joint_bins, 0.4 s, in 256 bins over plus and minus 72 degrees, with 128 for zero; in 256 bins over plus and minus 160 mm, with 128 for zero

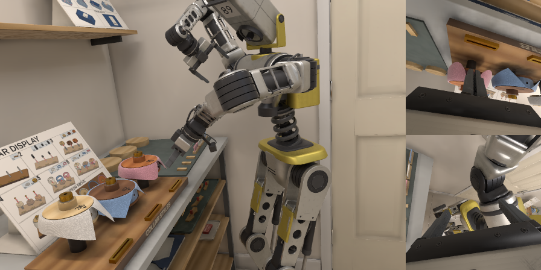R joints 163 20 -139 118 -4 108 144, 174 -160 393, -72 -24 -64, -69 19 70, 110. L joints 92 33 -114 125 32 -58 86, 433 30 115, 59 -34 -74, 49 87 -1, 3. Torso joints 454. Base. Camera 573 1038 467, -25 -93 -26, -95 28 -11

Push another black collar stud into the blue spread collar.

128 128 128 128 128 128 128 255 130 111 139 118 159 107 139 70 128 128 128 128
